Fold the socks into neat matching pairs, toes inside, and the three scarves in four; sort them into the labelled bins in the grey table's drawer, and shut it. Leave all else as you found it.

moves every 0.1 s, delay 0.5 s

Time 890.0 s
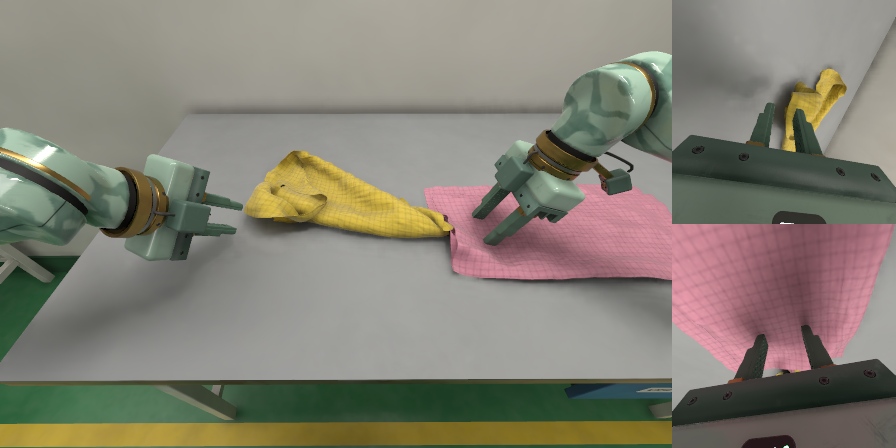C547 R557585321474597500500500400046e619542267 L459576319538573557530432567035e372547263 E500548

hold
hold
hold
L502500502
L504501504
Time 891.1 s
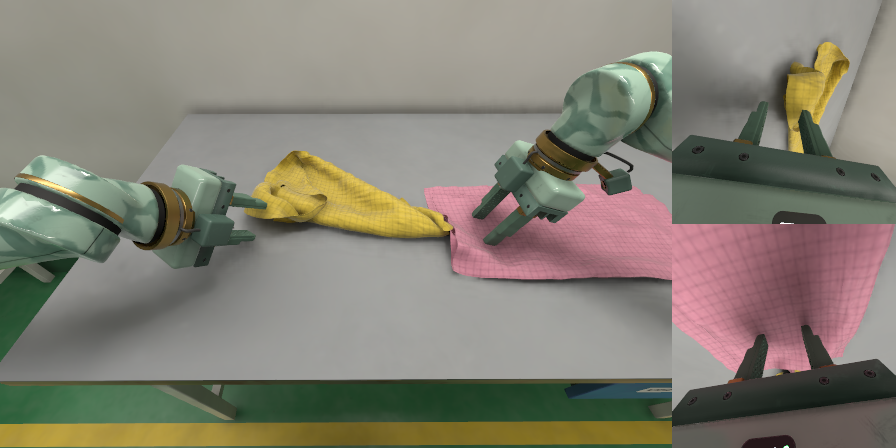C547 R557585321474597500500500400046e619542267 L466577320542568560539427556042e375550267 E500548

L502500503
hold
hold
L500499500500500500478
hold
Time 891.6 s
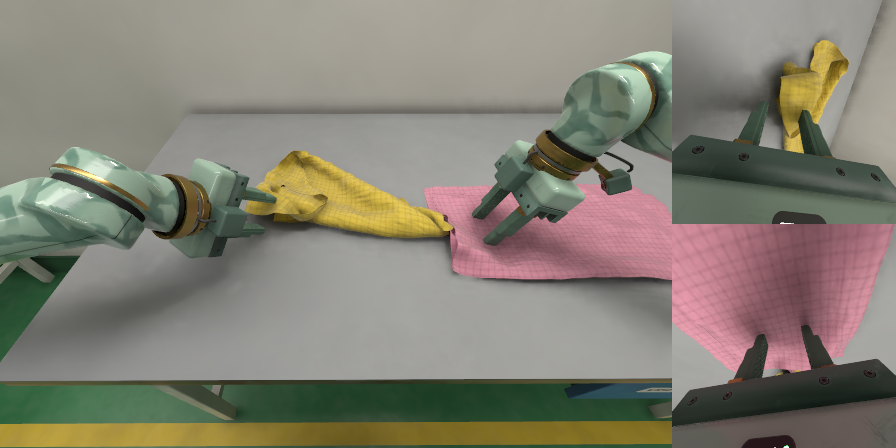C547 R557585321474597500500500400046e619542267 L469578324542568560539427556042e378551270 E500548

hold
hold
L500500499500500500490
L500500499500500500490
L500499499500500500495
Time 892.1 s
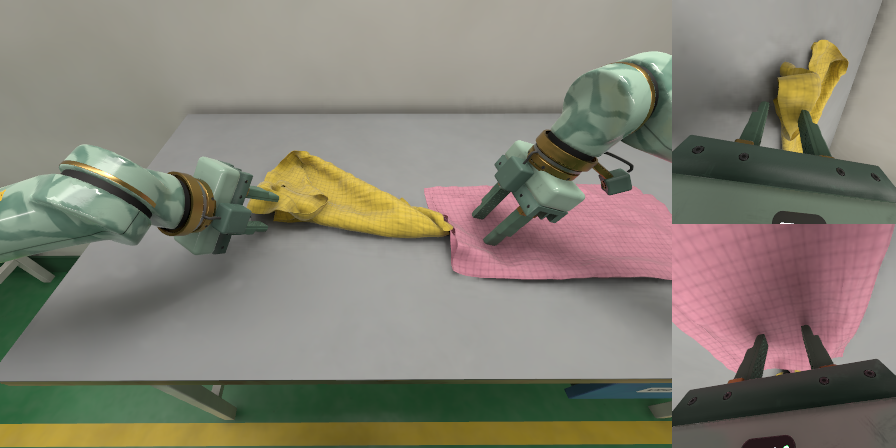C547 R557585321474597500500500400046e619542267 L469578325542568560539427556020e378551270 E500548

L500499499500500500495
hold
hold
hold
hold
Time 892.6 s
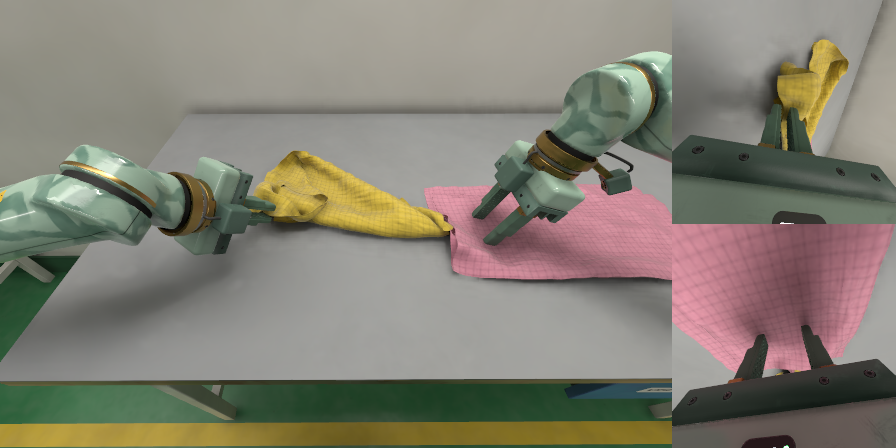C547 R557585321474597500500500400046e619542267 L469578325542569560539427556005e378551270 E500548

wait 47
R500501499
hold
R500502499
hold
hold
hold
hold
L499495499499500501500
L498490498497501503500
L498487497496502504500
L498486497495502504500
L498485496494502504500
L498484494494503504500
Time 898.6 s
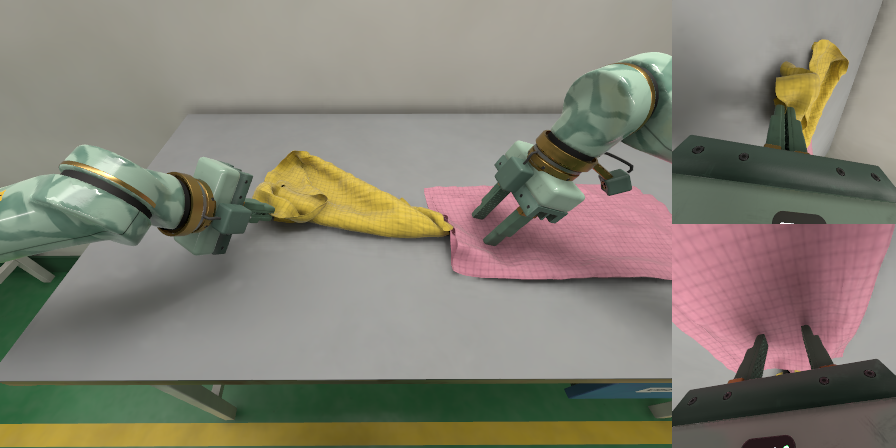C547 R557585321474597500500500400046e619542267 L469578325541569559539428557002e378551271 E500548

L498483493494503505500
L497482493494502506500
L498482492493502506500
L498482491493503505500
L498482491493504505500
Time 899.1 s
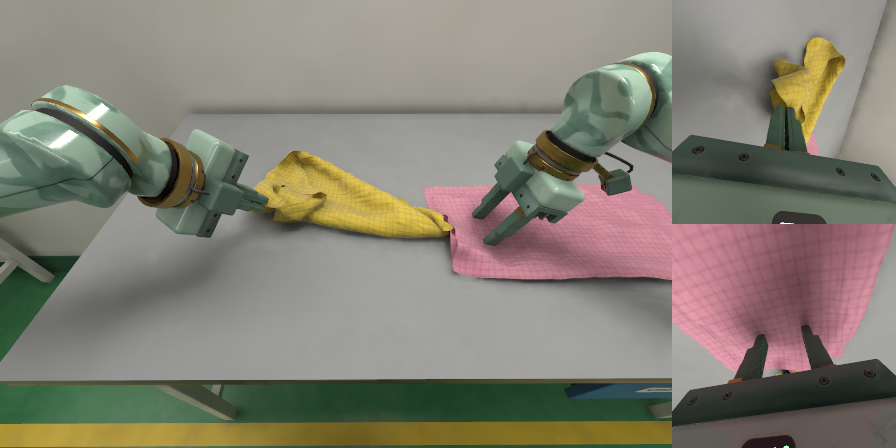C547 R557585321474597500500500400046e619542267 L468570323538577550547437562002e379542273 E500548

L499482490494504506500
L500482489495504506500
L499483488495505505500
L498484488495505505500
L499484487495504505500
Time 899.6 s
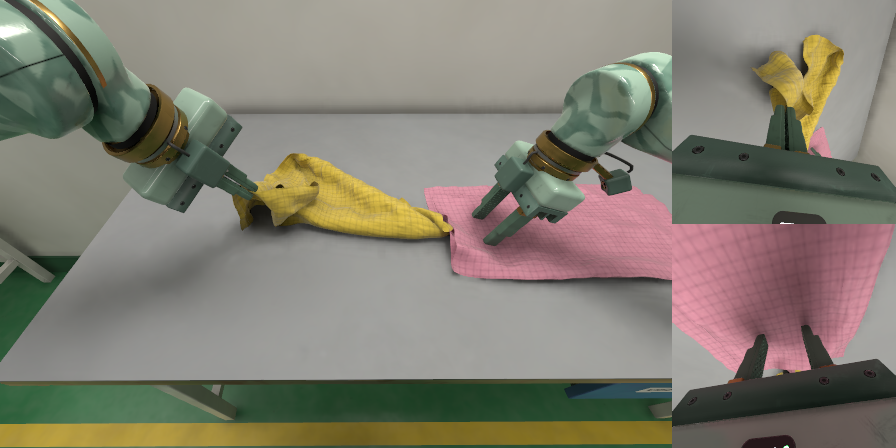C547 R557585321474597500500500400046e619542267 L466560318532587538556450566002e382532276 E500548

L499485486495504504500
L499486487496504504500
L499488488496504504500
L500489488496503504500
L500490489497503503500
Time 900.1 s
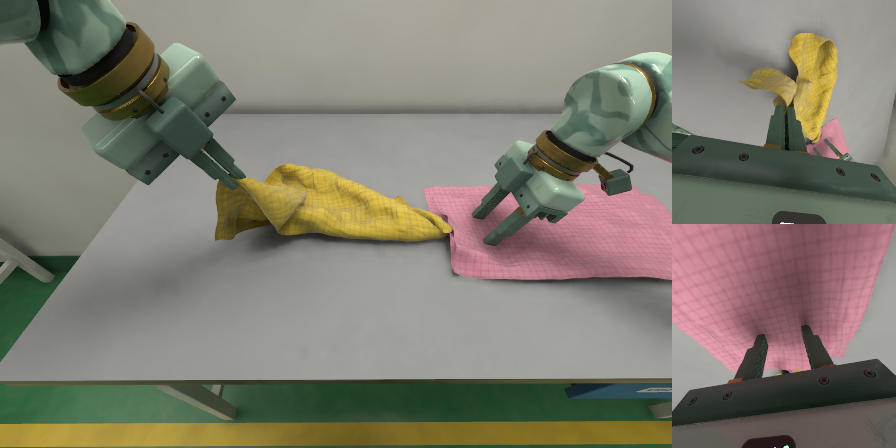C547 R557585321474597500500500400046e619542267 L466551312526593527566463565002e385522278 E500548

L500492490498502503500
L500496494498501502500
L500498498
hold
hold
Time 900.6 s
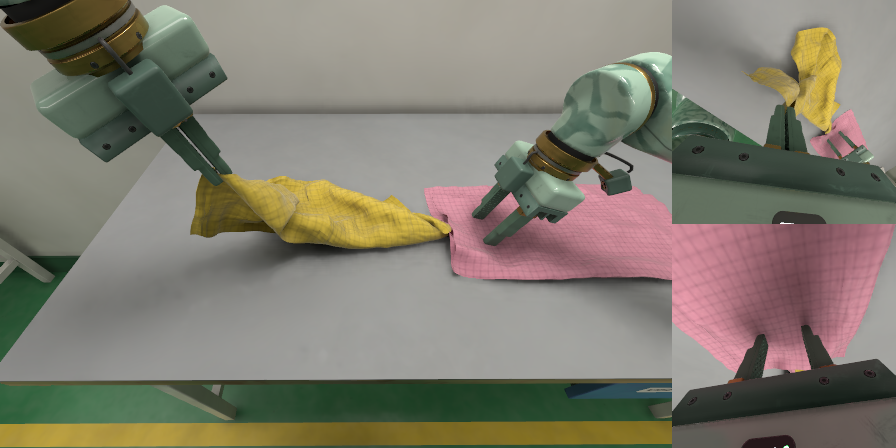C547 R557585321474597500500500400046e619542267 L465544305521596518573472562002e388514277 E500548

hold
hold
hold
hold
hold
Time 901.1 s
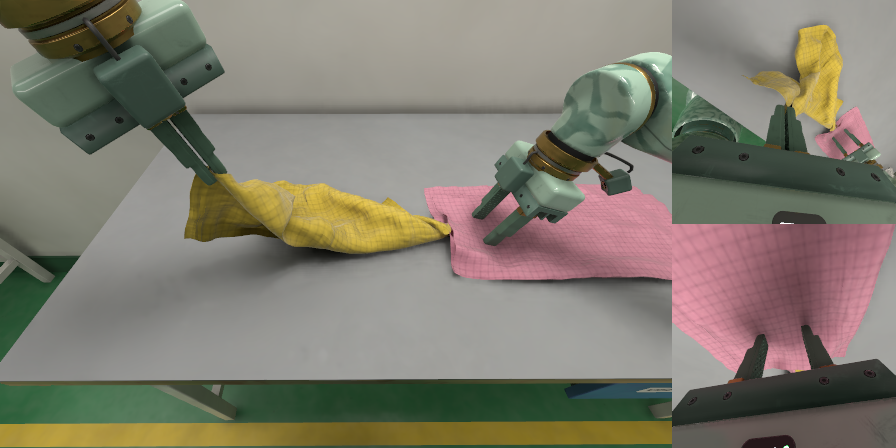C547 R557585321474597500500500400046e619542267 L465543304519597517574474562002e388513277 E500548

L500500499499497499500
L500500499498494498500
L499499498498492498500
L499499498498491498500
L500499498497491498500
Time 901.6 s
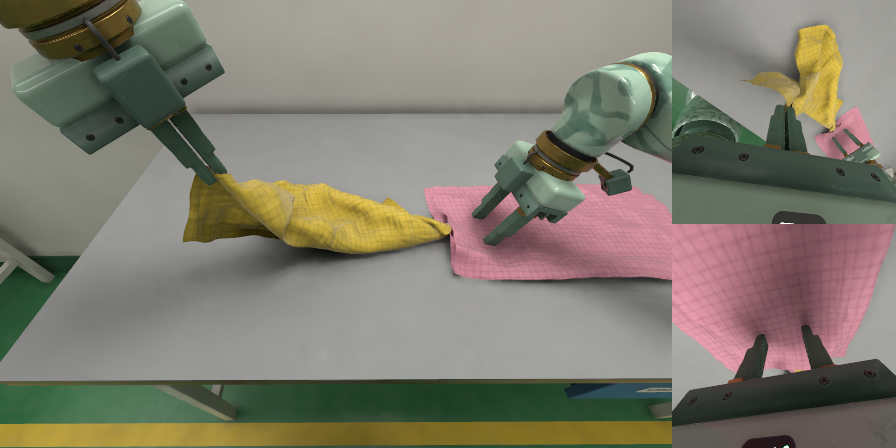C547 R557585321474597500500500400046e619542267 L465543304520597517574474562002e388513277 E500548

L500499498496490498500
L500499498496489498500
L499499498496489498500
L499498498496488497500
L500499497496487497500
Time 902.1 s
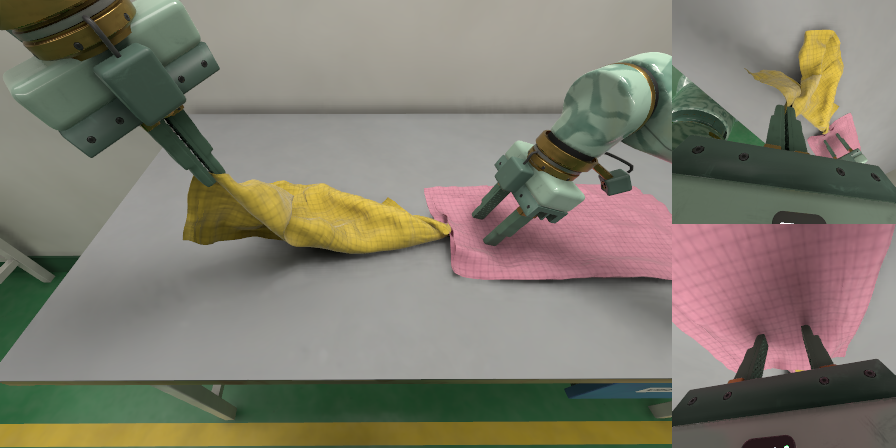C547 R557585321474597500500500400046e619542267 L465543303521597515563475574002e387512276 E500548

L500499497496487497500
L499499497496487497500
L499499498495486497500
L500499498495486497500
L500499497495486497500
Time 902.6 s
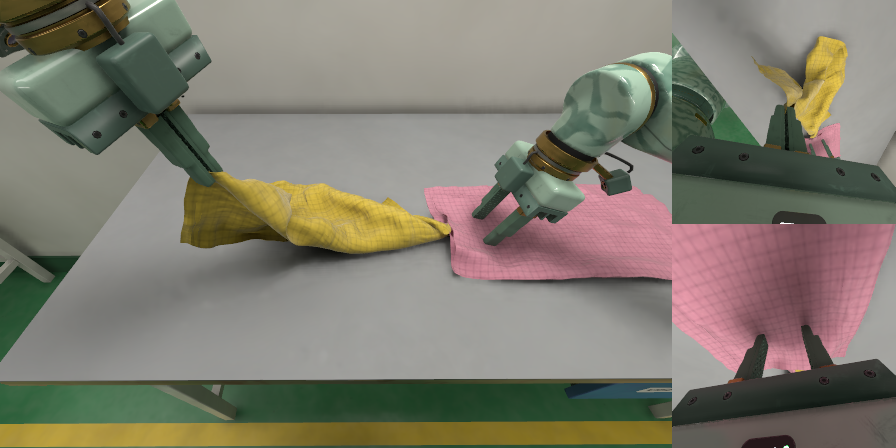C547 R557585321474597500500500400046e619542267 L465543302522597513543478588002e386510274 E500548

L499499497495485497500
L499499497495485497500
L500499497495485497500
L500499498495484497500
L499499498495484496500
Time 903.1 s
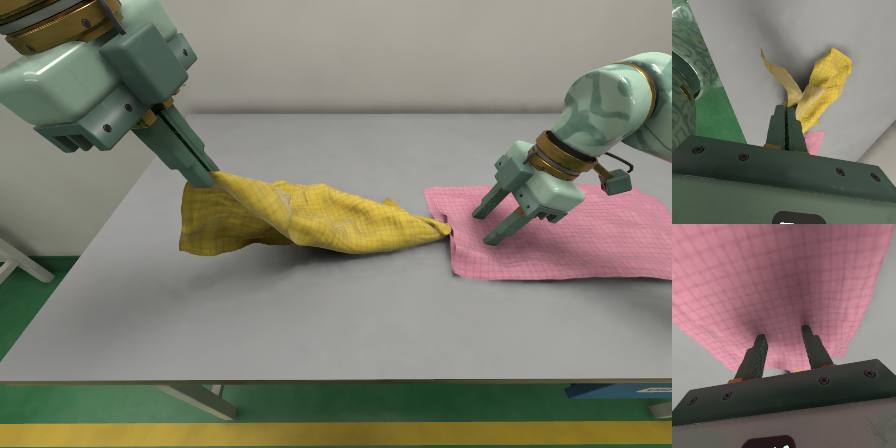C547 R557585321474597500500500400046e619542267 L464542301525596510517485597002e385508272 E500548

L499499497495484496500
L499499497495484497500
L500499497494484497500
L500499497494484497500e498493493
L499500497494485498500
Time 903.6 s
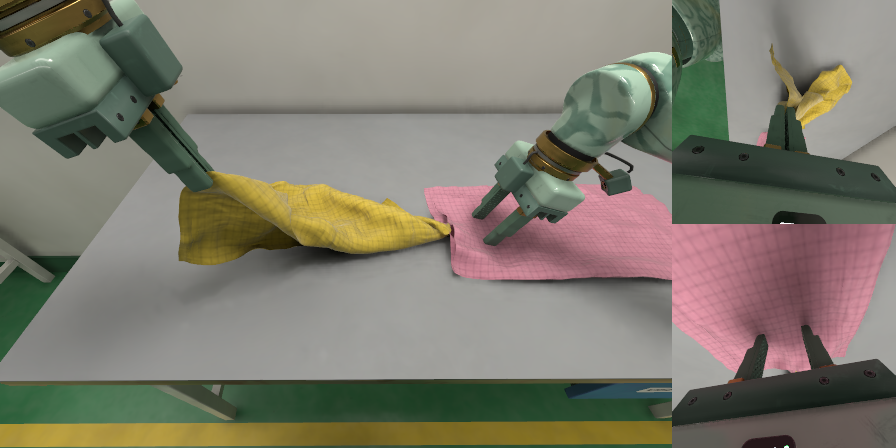C547 R557585321474597500500500400046e619542267 L464542300528595509486495599002e383507269 E500548

L499500497493485498500
L499500497492484498500
L499499497493484498500
L500499497493485498500
L500499497493486497500e498501498
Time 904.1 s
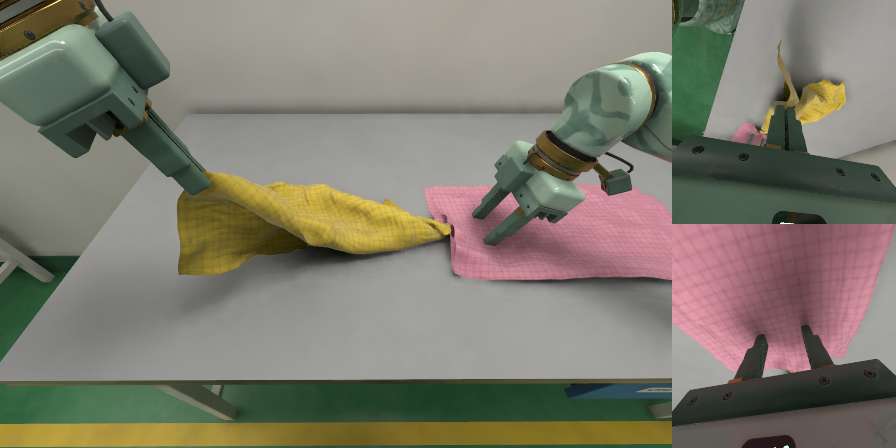C547 R557585321474597500500500400046e619542267 L464542298531595508457507590002e382504266 E500548

L499499497493485497500e497506500
L499500497493485498500
L500500497493486498500
L500499497494487498500
L499499498494487498500e498501498
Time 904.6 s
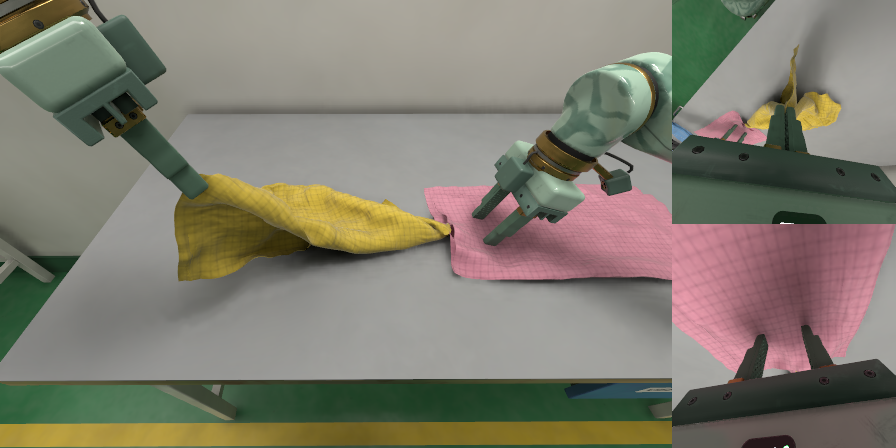C547 R557585321474597500500500400046e619542267 L463542297534594504433521571002e381503264 E500548

L499500498494487499500e497506501
L500500498494487499500
L500500498494488498500
L500499498495488498500
L500499498495489498500
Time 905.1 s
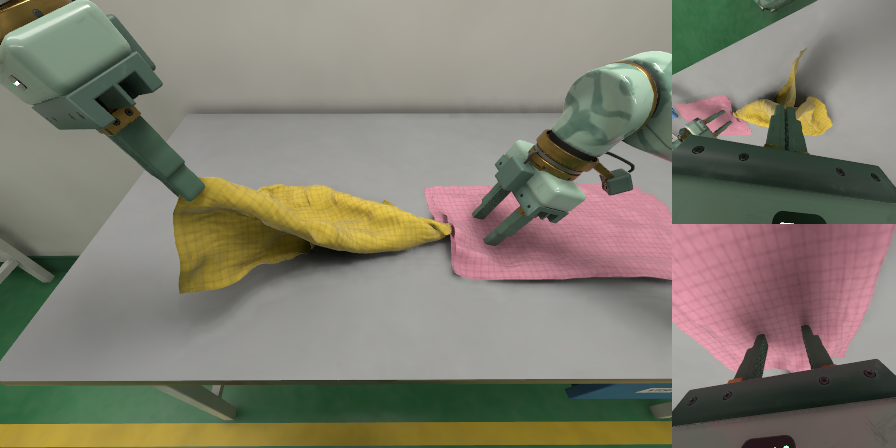C547 R557585321474597500500500400046e619542267 L463542295537593502418532547002e379504263 E500548

L500499498495490499500e498503500
L499500498495490499500
L499500498496490498500e497505499
L500499498496491498500
L500500498496493499500
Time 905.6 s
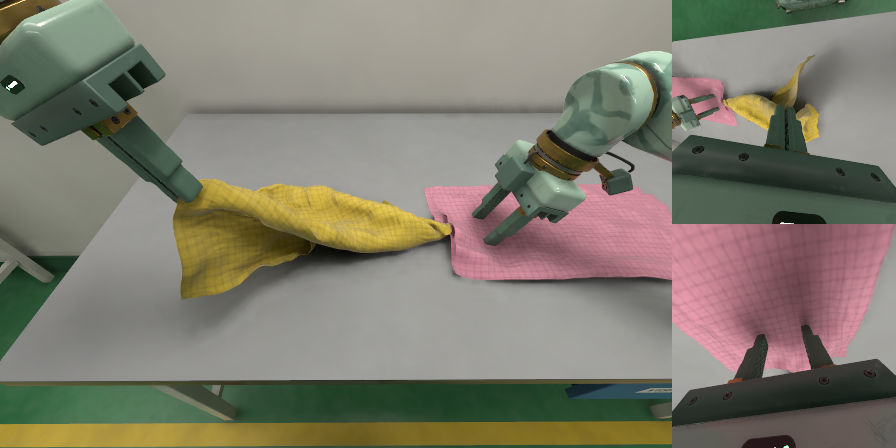C547 R557585321474597500500500400046e619542267 L463542295539592501411538523002e378505262 E500548

L500500499497494500500
L500500499498496500500
hold
hold
hold
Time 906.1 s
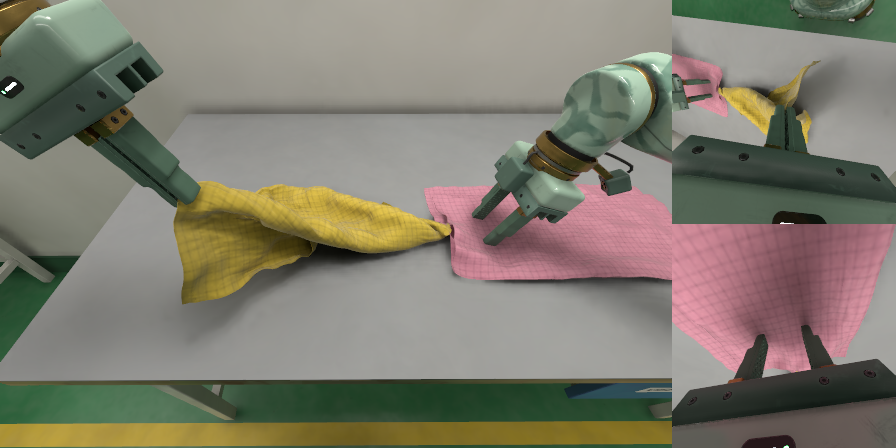C547 R557585321474597500500500400046e619542267 L462542294542591500409542504002e377507262 E500548

hold
L498501498500500499500
L495502496
L493503494501500498500
L493504494501500498500
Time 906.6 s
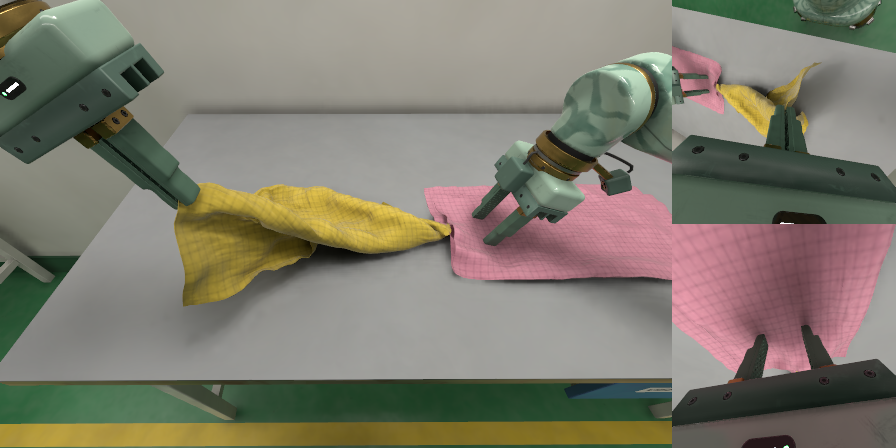C547 R557585321474597500500500400046e619542267 L462542294542591500409542500002e377507262 E500548

L492505494500500498500
L492506494499500498500
L492507494500500497500
L491507495500500497500
L491508496500500497500
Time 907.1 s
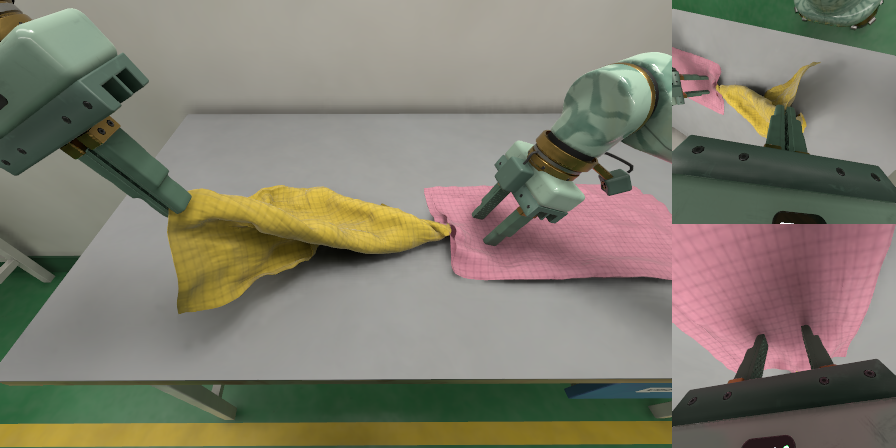C547 R557585321474597500500500400046e619542267 L460544292544590500410544500002e373510258 E500548

L492509497500500498500
L492510498500500499500
L492511500
L492513501
L492514501
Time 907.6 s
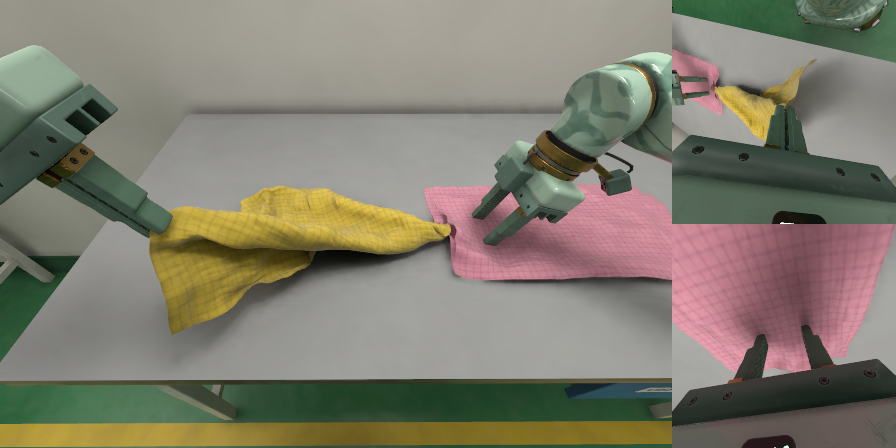C547 R557585321474597500500500400046e619542267 L455548289549587500413549500002e368516253 E500548

L493514501
L493514501
L493515502
L494515502
L495514503
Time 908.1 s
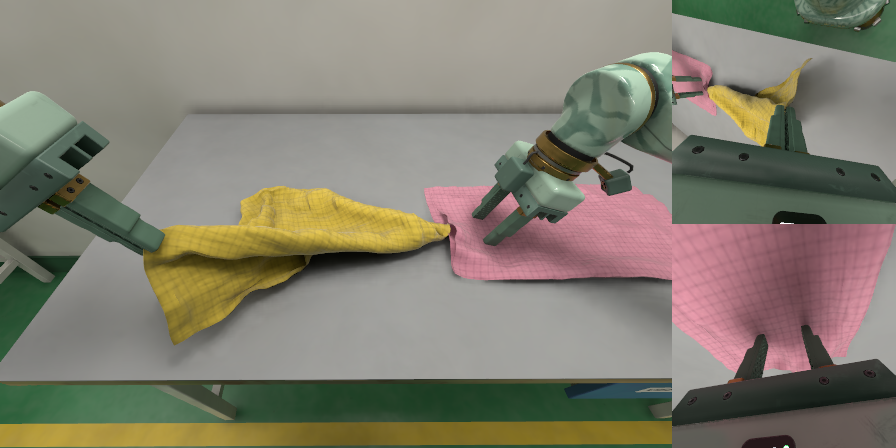C547 R557585321474597500500500400046e619542267 L451555289550587500413550500002e365522249 E500548

L495513505
L495513506
L496513508
L496513508
L497512508
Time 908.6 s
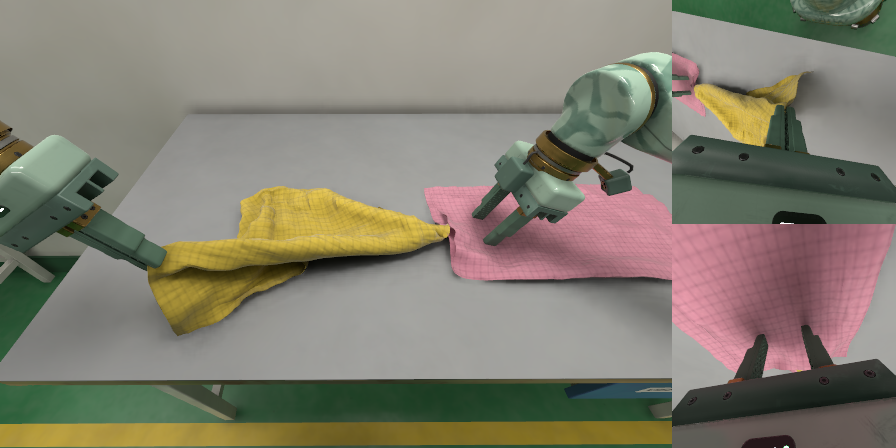C547 R557585321474597500500500400046e619542267 L447563290550587500413550500002e363526247 E500548

L497512509
L497512509
L497511508
L497510507
L497509506
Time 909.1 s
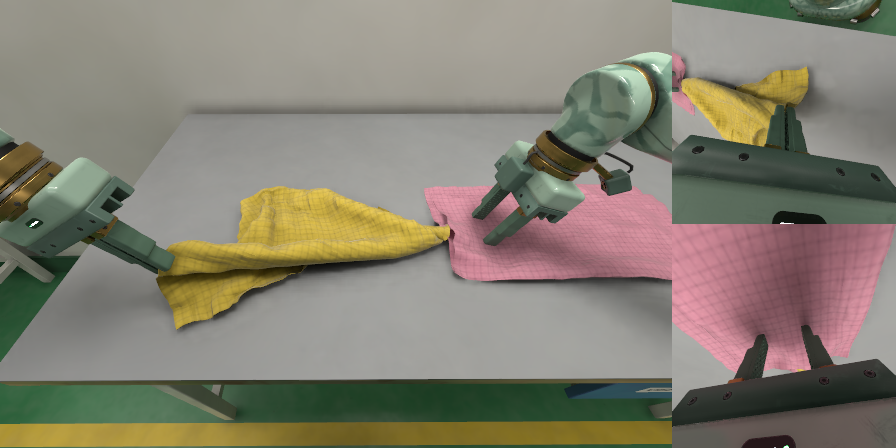C547 R557585321474597500500500400046e619542267 L445571295550587500413550500002e363529247 E500548

L497509506
L498508506
L499507505
L499507505
L498506505
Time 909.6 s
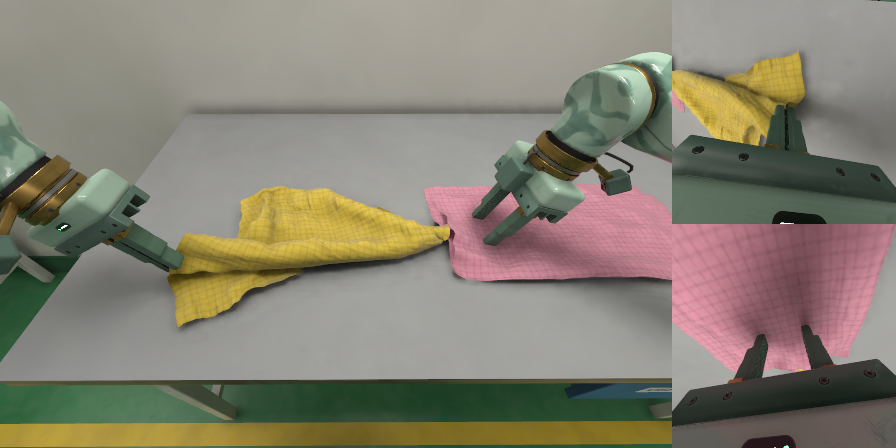C547 R557585321474597500500500400046e619542267 L443577299550587500413550500002e364531249 E500548

hold
hold
hold
R502492500
R504484499
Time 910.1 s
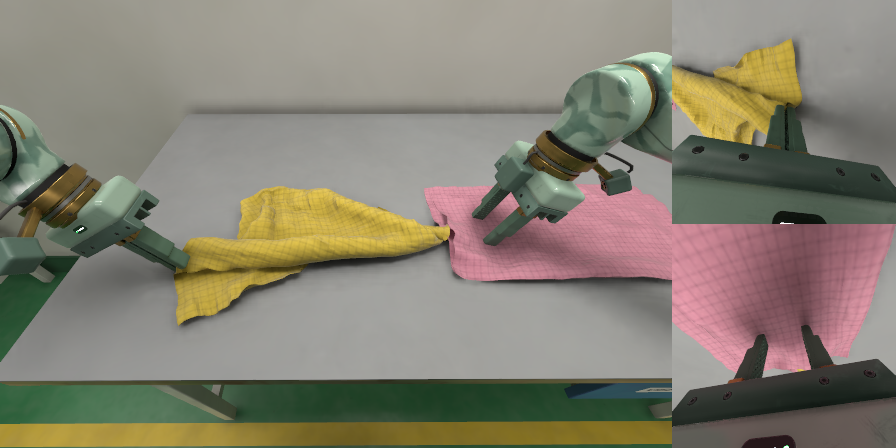C547 R557585321474597500500500400046e619542267 L442581302550587500413550500002e364532251 E500548

R505478499
R504475499500501499500
R502475500500504497500
R500476500499508494500
R498478499498510492500
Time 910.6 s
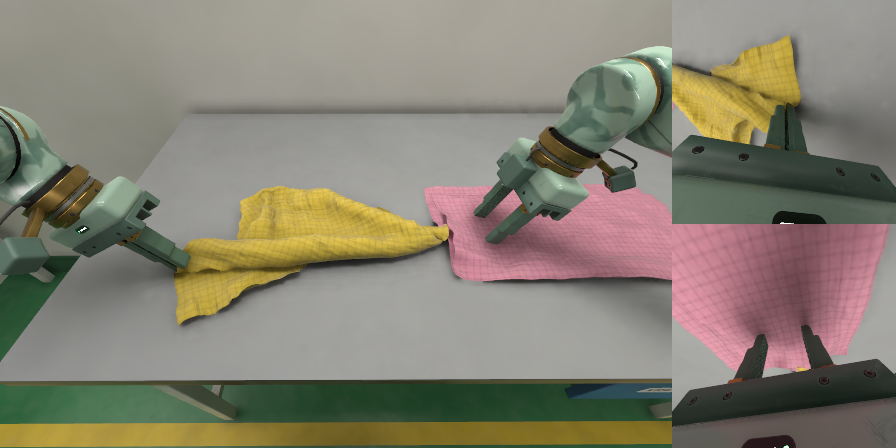C547 R557582321474597500500500400046e619540267 L442581302550587500413550500002e364532250 E500548

R496479499498510492500
R494480500498510493500
R492482500498509493500
R491486499499509493500
R490489499499508493497 L500500500500500499500
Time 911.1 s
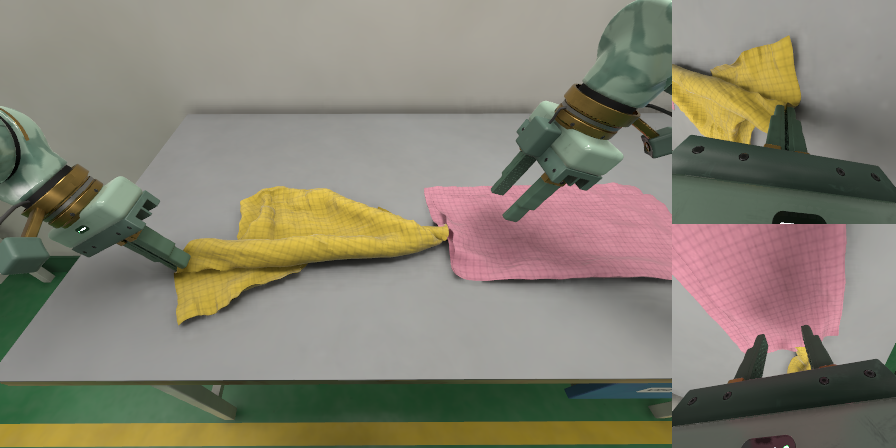C547 R558569321482598501489499401046e617533269 L442581302550587500413550500002e364532251 E500548

R489492499499507494500
R490495500499506496500
R494497499499503498500 L500499499
hold
hold
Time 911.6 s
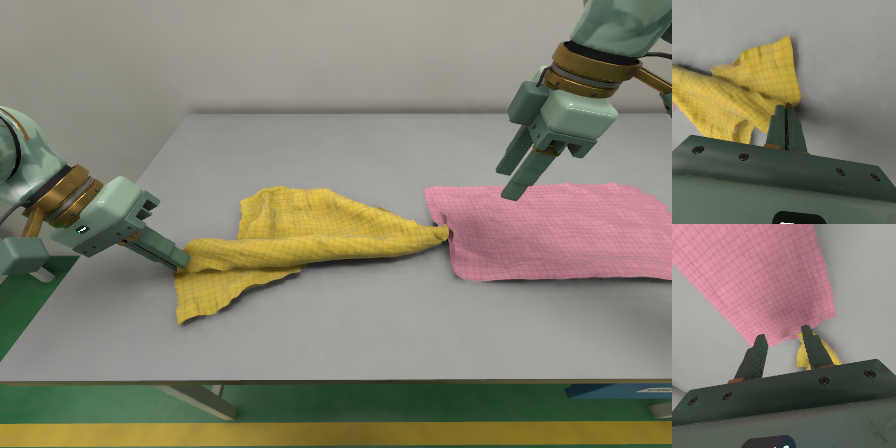C547 R554560321496600501471500404043e610525276 L442581302550587500413550500002e364532251 E500548

hold
hold
hold
L502499500 B500500501
L504500500 B501501503
L506500500500501500500 B501502505
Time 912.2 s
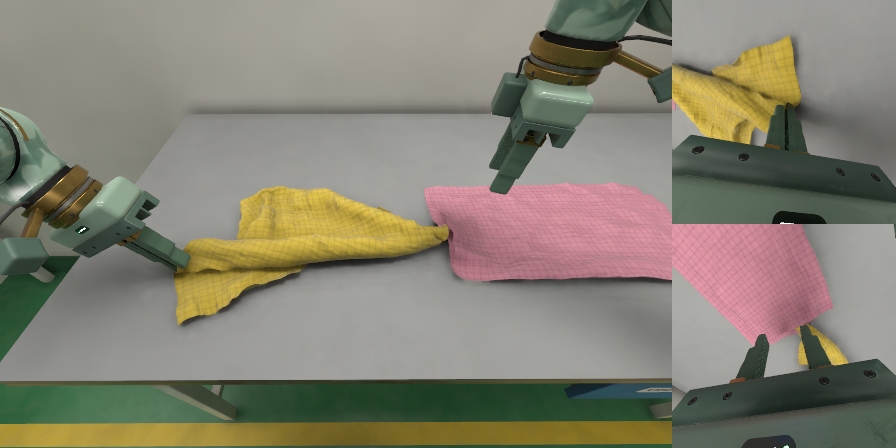C547 R551559321500600500466500406043e607523278 L442581302550586500414550500002e364532250 E500548

L507500500500502500500 B502502507
L510499500500502500500 B502502509
L513499501500502500500 B502503511
L514499501500502500500 B503503512
L515499501500503500500 B504504514
L518500502500503500500 B504505516
L520500501500503500500 B504505517
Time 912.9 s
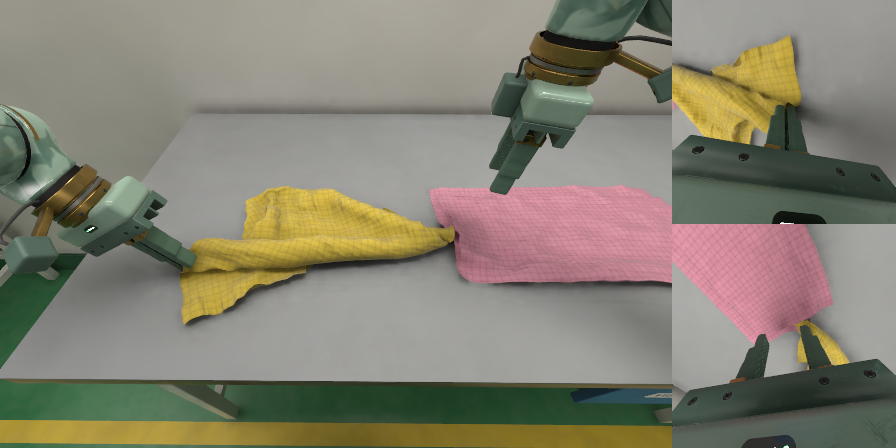C547 R551559321500600500466500406043e607523279 L445581303550586499414550502002e365531253 E500548

L521499500501504500500 B504505519
L523499500501504500500 B504505520
L523499499500504499500 B504506521
L524499499500505499500 B505506521
L525500499500505500500 B505506522
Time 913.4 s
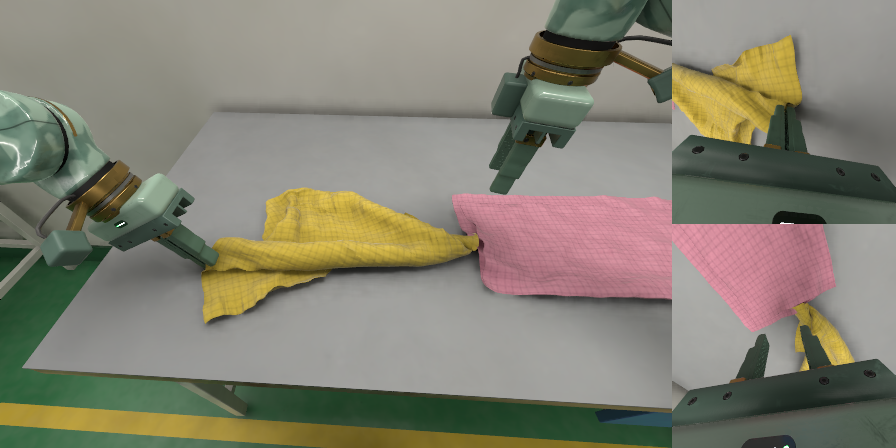C547 R551559321500600500466500406043e606523279 L454582304550587496414550506002e370530261 E500548

L526500499500504500500e517494518 B505506523
L526499498500504500500 B505507524
L526499497500505500500 B506507524
L527499497500505499500 B506506523
L527499496500504499500 B505506523
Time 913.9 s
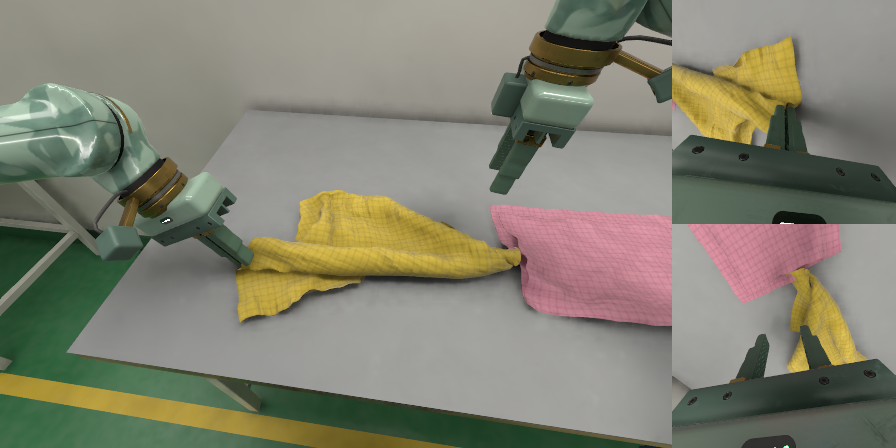C547 R551559321500600500466500406043e606523279 L467581304550587492415550514002e378530272 E500548

L526499496501504500500 B505506523
L524499495501505500500 B505506522
L524499495500504500500 B505506522
L523499495500504500500 B505506521
L521499495500504499500 B505506520
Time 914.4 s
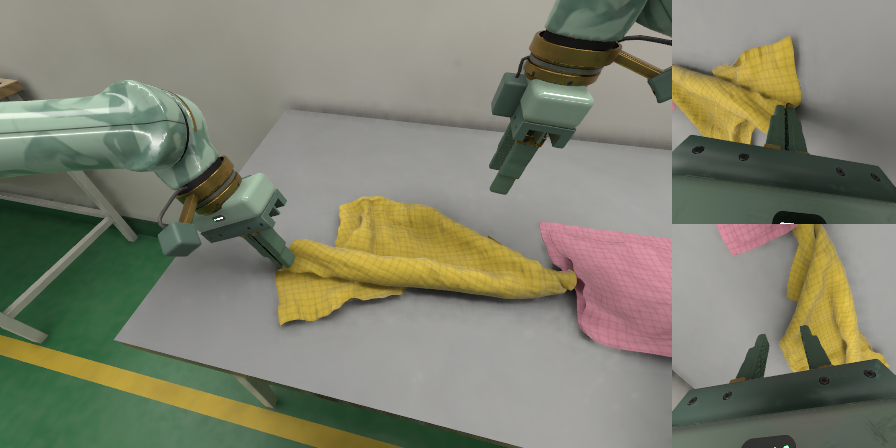C547 R551559321500600500466500406043e606523279 L482581303549586488416550521002e389528281 E500548

L520499495500504499500 B504506519
L519499495500503500500 B504505517
L518499495500503500500 B503504516
L516500496500503500500 B503504514
L513500495500502500500 B503503513
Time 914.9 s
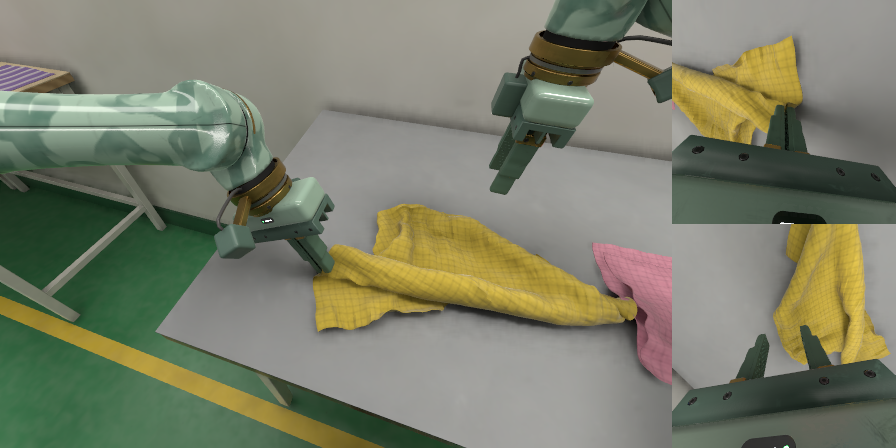C547 R551559321500600500466500406043e606523279 L495581300547587484418550528002e400527289 E500548

L511499496500502500500 B503503511
L510499497 B502503509
L507499497500501499500 B501502507
L505499498501501499500 B501501505
L503499498 B501501503
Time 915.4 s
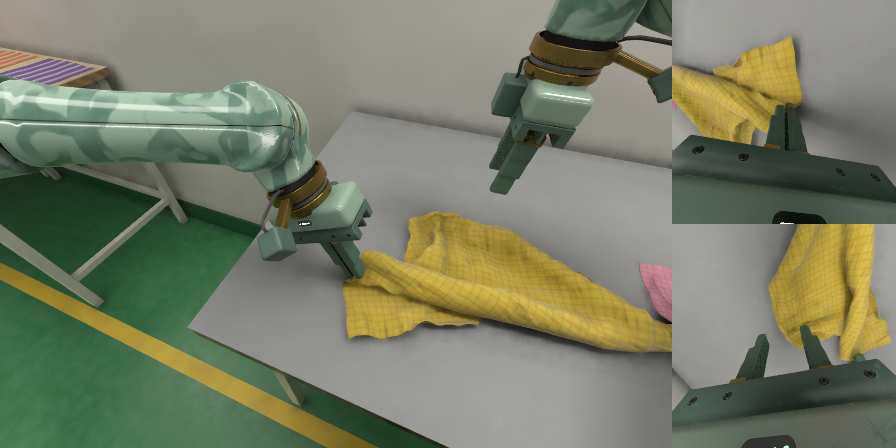C547 R551559321500600500466500406043e606523279 L505581298546587481420550533002e409527293 E500548

hold
hold
hold
hold
L500500500
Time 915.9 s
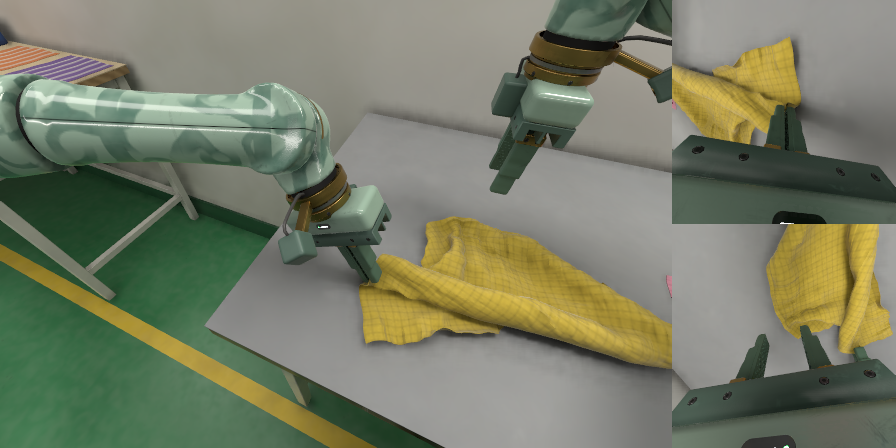C547 R551559321500600500466500406043e607523278 L509581297546586480421550535002e413527294 E500548

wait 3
R499499499500496500500
R499499499500493500500
R498499500500491500500
R498500500501490500500
R498500499501489500500
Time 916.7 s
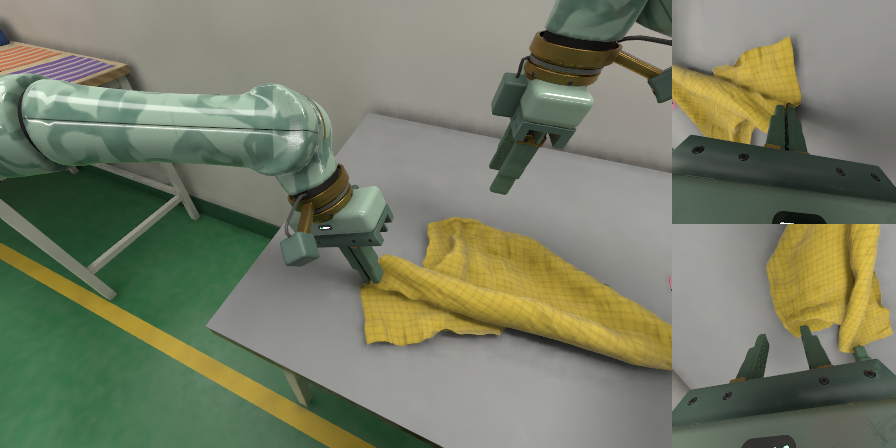C547 R551559321500600500466500406043e607523278 L509581297546586480421550535002e413527294 E500548

R498499499500488500500
R498499499500487500500
R498500499500487500500
R498501499501486500500
R498501500501485500500
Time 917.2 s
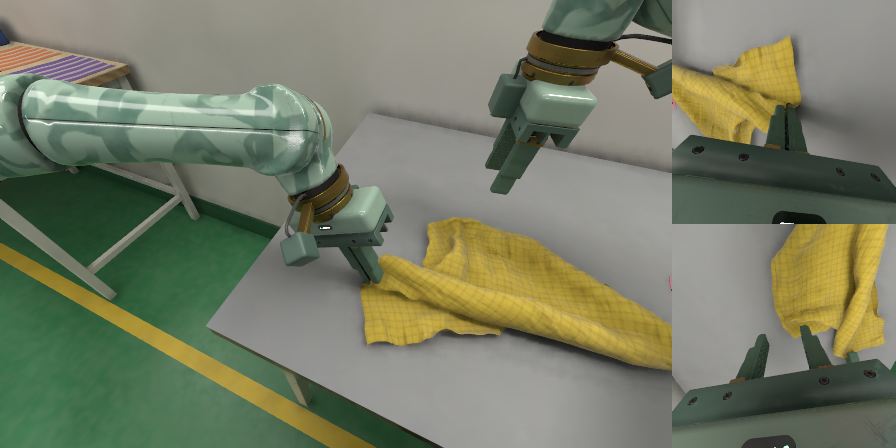C547 R550559321500600500481500402043e607523278 L509581297546586480421550535002e413527294 E500548

R498501499500485500500
R497501499500485500500
R498501499501484500500
R498501499501483501500
R498501499500483501500
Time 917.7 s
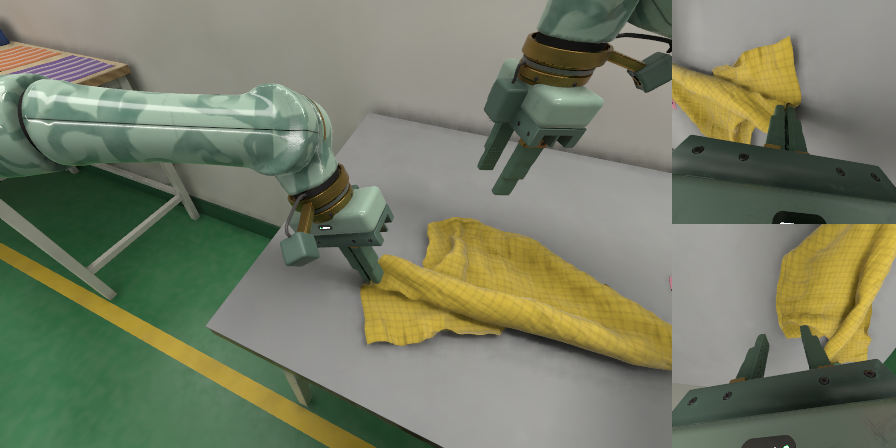C547 R549559321500600500507500400043e606522278 L509581297546586480421550535002e413527294 E500548

R498502500500483500500
R498502500501483500500
R498503499501482500500
R498503499500482500500
R498503499500482500500
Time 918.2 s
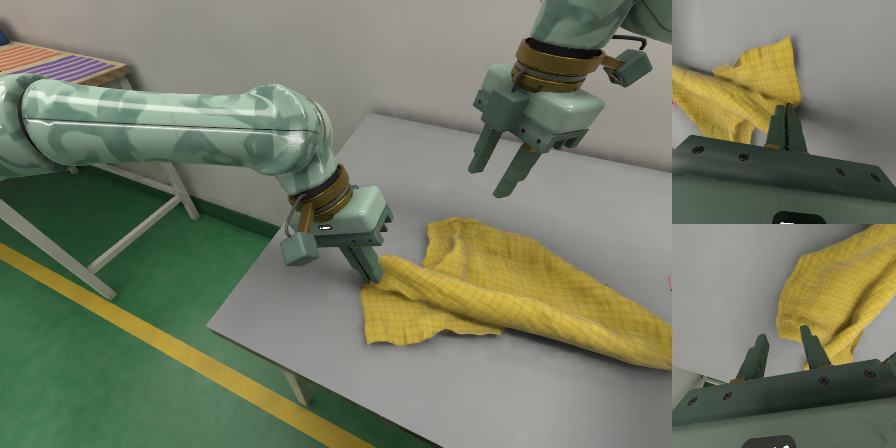C547 R548560321500600500537500407043e606521279 L509581297546586480421550535002e413527294 E500548

R498504499501482500500
R499505499501482500500
R499505500500483500500
R498504500500483500500
R498505499501482500500
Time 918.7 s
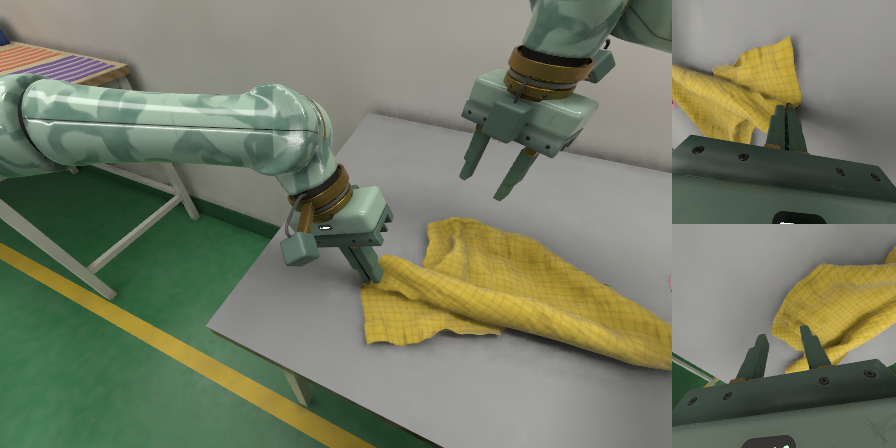C547 R547562321500600500566500425043e605520279 L509581297546586480421550535002e413527294 E500548

R499505499501482500500
R500505499500483500500
R499505499500484500500
R499506499501484501500
R499506499501484501500
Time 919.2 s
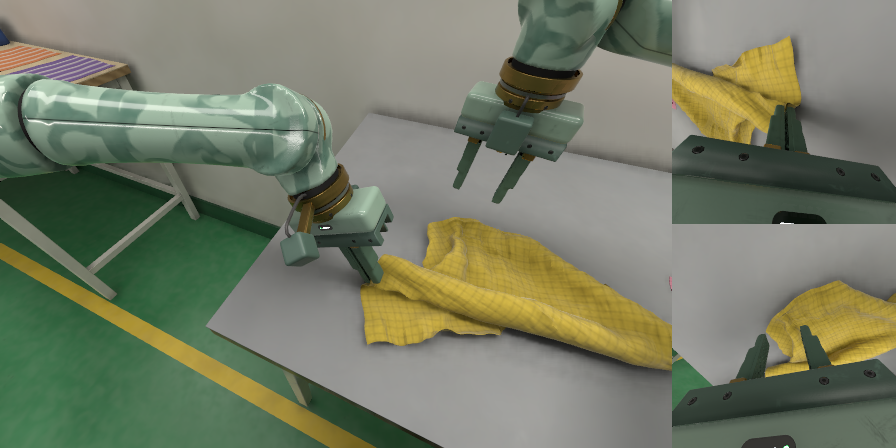C547 R546565321500600500588500452043e605521279 L509581297546586480421550535002e413527294 E500548

R500506500500485500500
R500506500500486500500
R500506499501488500500
R500507499501491500500
R500511499
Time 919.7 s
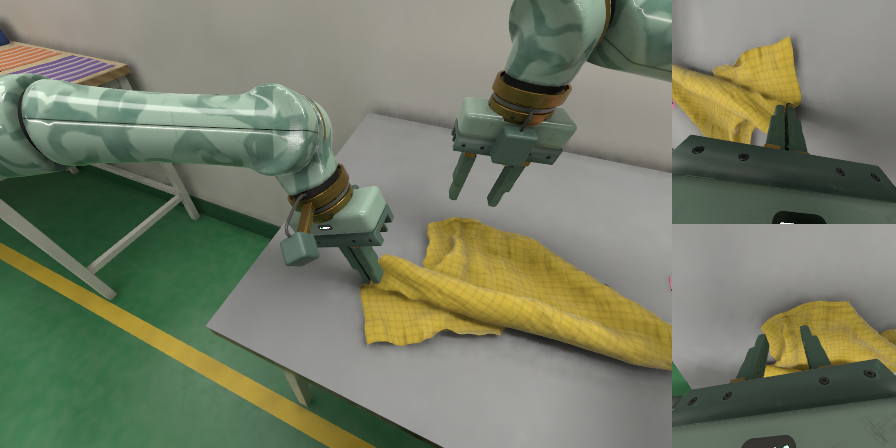C547 R546569321500600500599500483043e606522279 L509581297546586480421550535002e413527294 E500548

R500515499
R500518500500500500500
R500518500
R500517499
R500514499
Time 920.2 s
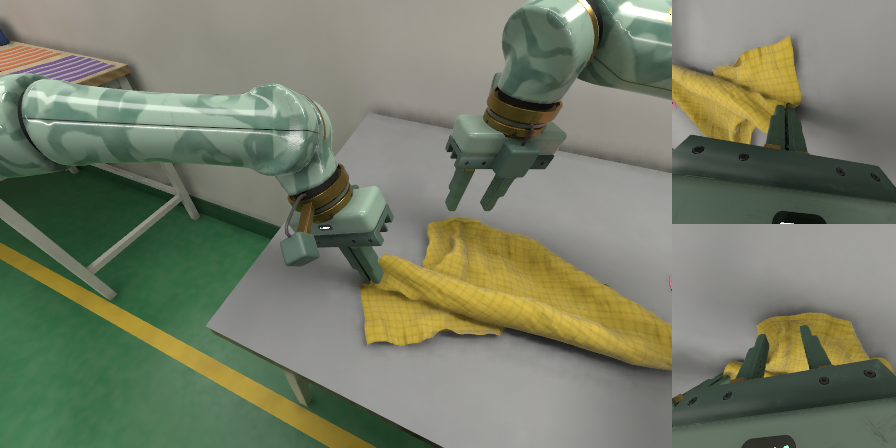C547 R546573321500600500600500506043e606524279 L509581297546586480421550535002e413527294 E500548

R500508500
hold
hold
hold
R500500499
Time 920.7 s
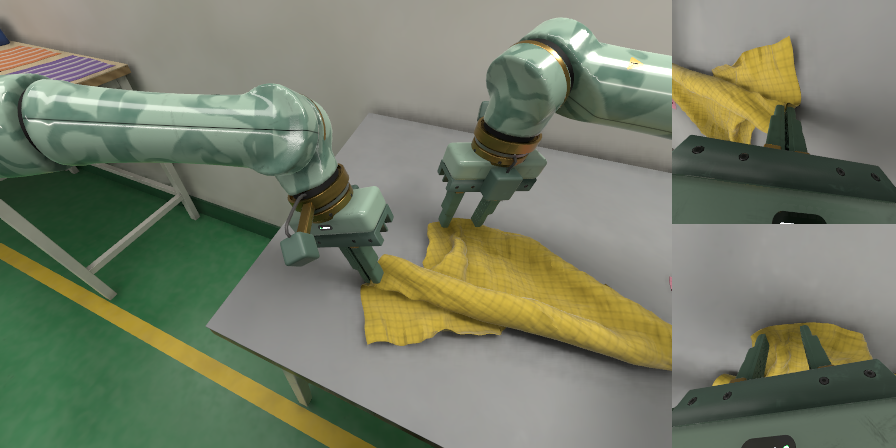C547 R546583321500600500600500506043e606529280 L509581297546586480421550535002e413527294 E500548

R500501499
R500502499
R500502499
R500502500
R500502500
R500502499
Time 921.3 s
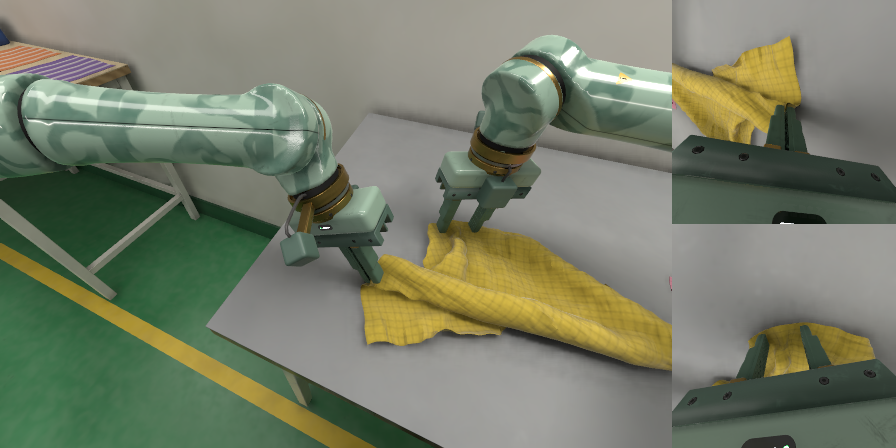C547 R546585321500600500600500506043e607529280 L509581297546586480421550535002e413527294 E500548

R500503499
hold
hold
R500502500
hold
